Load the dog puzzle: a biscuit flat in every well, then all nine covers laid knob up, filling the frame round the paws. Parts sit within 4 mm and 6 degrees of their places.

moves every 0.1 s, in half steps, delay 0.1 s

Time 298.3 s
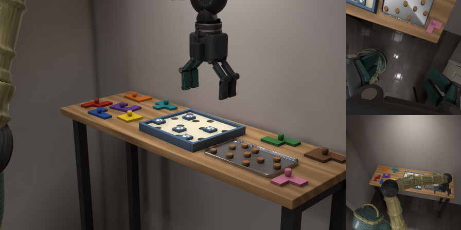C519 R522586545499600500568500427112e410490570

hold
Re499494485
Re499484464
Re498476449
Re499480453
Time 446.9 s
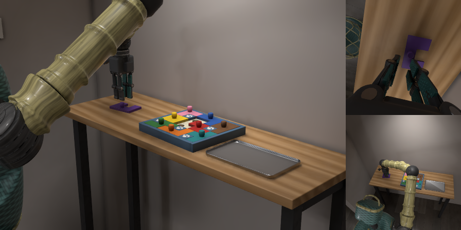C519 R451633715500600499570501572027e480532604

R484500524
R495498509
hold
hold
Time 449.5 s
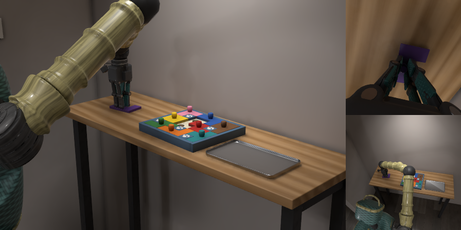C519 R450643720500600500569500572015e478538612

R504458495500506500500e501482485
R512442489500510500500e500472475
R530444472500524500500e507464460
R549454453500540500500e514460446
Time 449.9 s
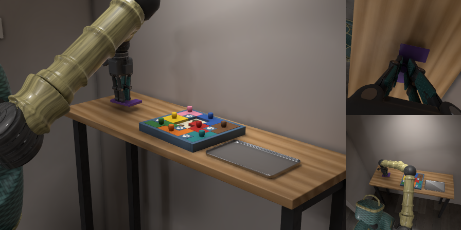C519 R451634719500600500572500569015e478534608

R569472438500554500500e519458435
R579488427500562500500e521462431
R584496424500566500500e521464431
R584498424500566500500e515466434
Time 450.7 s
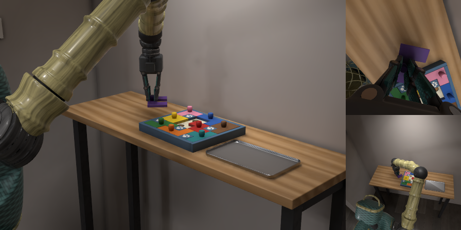C519 R483628689500600500599500487015e485518580

R581498426498566499500e501476446
R581500426498564499500e498478449
R577498431500562500500e496480454
R569498438501556498500e496482461
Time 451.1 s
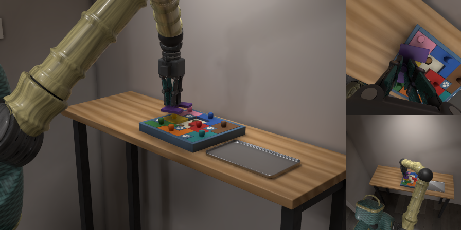C519 R501628673499600500581501441015e486513567

R550498455498540499500
R530498472498524499500
R513500487
hold
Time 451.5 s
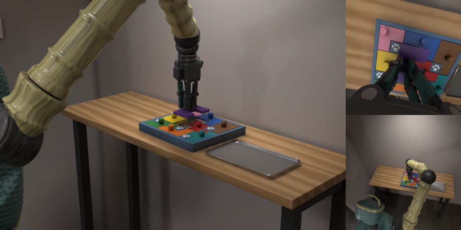C519 R513628662499600500558501419015e486511561

hold
hold
R500498500500502500500
R500502500
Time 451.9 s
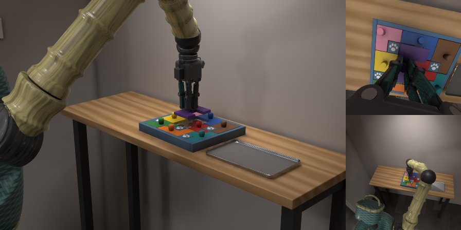C519 R513628662500600500558500418015e485510560

R497518501500500500500
R496534501
R496536501
R498526499
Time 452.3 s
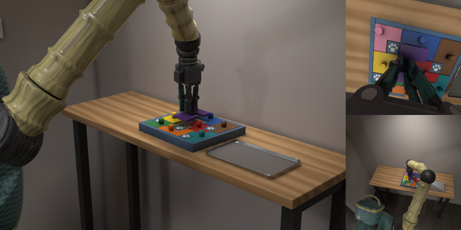C519 R513632662500600500557500418015e486511562

R498516499
R500514500
R500514500
R500514500
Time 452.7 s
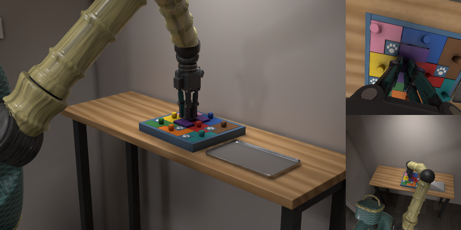C519 R513636662500600500557500418015e486513564

hold
hold
R498504499500500500512
hold
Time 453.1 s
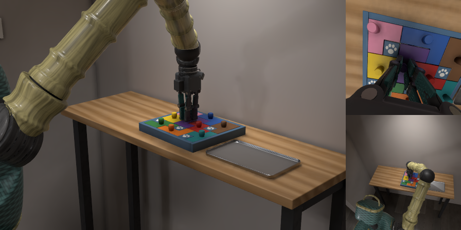C519 R513638662500600500557500418015e487513565

hold
hold
R499496502
R499488502e502500492
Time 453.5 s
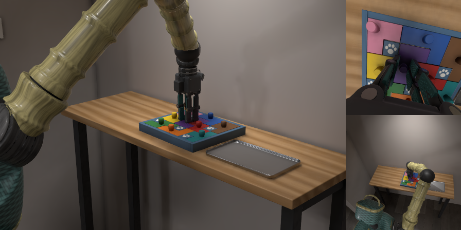C519 R513639662500600500557500418027e487513565

R500478500e500496487
R499458497e493486483
R495436496500500500540e485478474
R484420491500500500540e478468463
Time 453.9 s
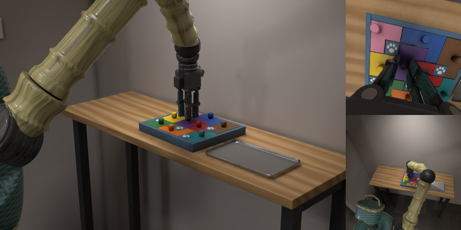C519 R513634662500600500557500418027e486512563

R470414482500500500540e470462457
R457416471500500500540e464458448
R449430464500500500540e462462448
R457452471498500499530e471472459
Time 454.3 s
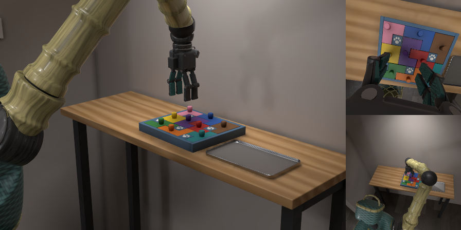C519 R507616658500600500557500418082e480504553

R470470482e483484475
R488488492e493492489
Re499498497
hold
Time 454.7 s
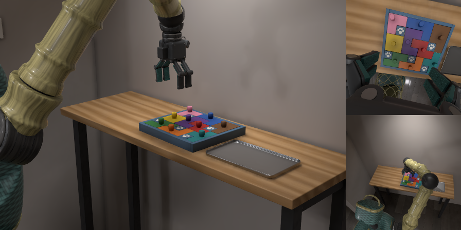C519 R500608653501600500557500418112e475499547

R497500501
hold
hold
hold
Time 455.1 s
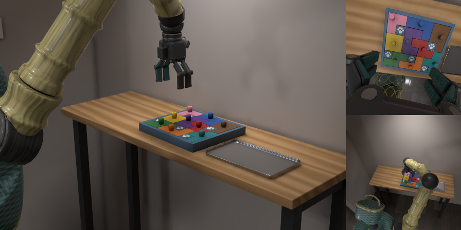C519 R500608653500600500557500418112e475500547

R499500502
hold
hold
hold
hold
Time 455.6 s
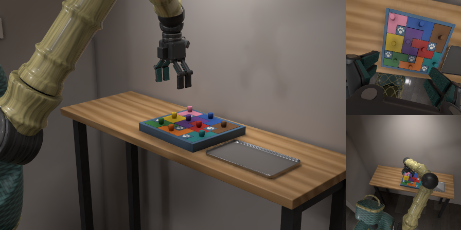C519 R500609654500600500557500418112e475500547

hold
hold
hold
hold
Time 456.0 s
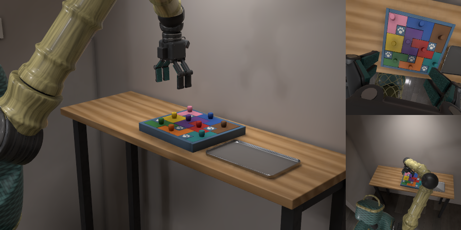C519 R500609654500600500557500418112e475500547

hold
hold
hold
hold
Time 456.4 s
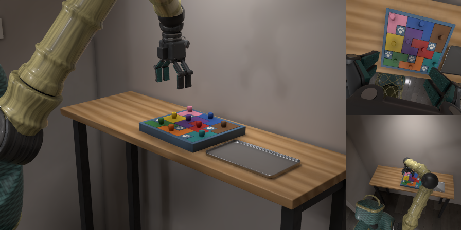C519 R500609654500600500557500418112e475500547

done
